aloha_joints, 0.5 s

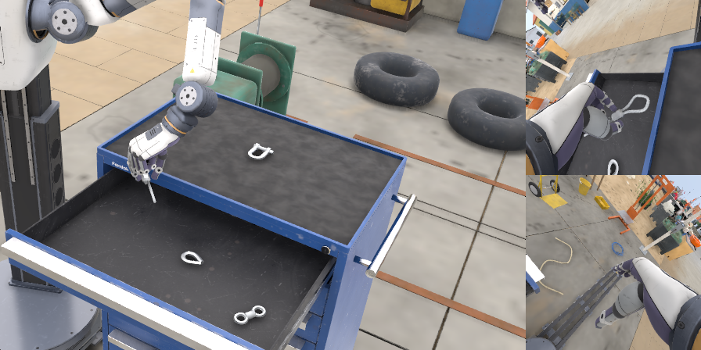R joints 110 15 -86 115 74 -96 98, 450 37 1198, 0 0 -100, 100 0 0, 96, tips 15 -12 123, 21 106 124, 4 106 125, -13 107 122, -28 104 102. L joints 16 125 -66 120 -12 40 60, 253 448 1003, 0 1 -100, -42 91 1, 11, tips 15 -28 124, 15 -65 125, 7 -43 67, -10 -40 59, -21 -40 54. Torso joints 773. Base. Camera 1444 745 1835, -84 -2 -55, -10 99 12
[0.276, 2.189, -1.146, 2.094, -0.203, 0.700, 1.055, 0.11, 0.015, -0.028, 0.124, 0.015, -0.065, 0.125, 0.007, -0.043, 0.067, -0.010, -0.040, 0.059, -0.021, -0.040, 0.054, 1.913, 0.268, -1.507, 2.006, 1.298, -1.676, 1.714, 1.00, 0.015, -0.012, 0.123, 0.021, 0.106, 0.124, 0.004, 0.106, 0.125, -0.013, 0.107, 0.122, -0.028, 0.104, 0.102, 0.773, 0.000, 0.000, 0.000]

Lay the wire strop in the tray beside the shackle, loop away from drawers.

[0.411, 2.278, -1.444, 1.905, -0.302, 1.084, 0.638, 0.00, 0.017, -0.049, 0.117, 0.018, -0.045, 0.118, 0.007, -0.044, 0.063, -0.010, -0.042, 0.056, -0.021, -0.041, 0.052, 1.912, 0.270, -1.507, 2.007, 1.297, -1.675, 1.713, 1.00, 0.015, -0.012, 0.123, 0.021, 0.106, 0.124, 0.004, 0.106, 0.125, -0.013, 0.107, 0.122, -0.028, 0.104, 0.102, 0.773, 0.000, 0.000, 0.000]
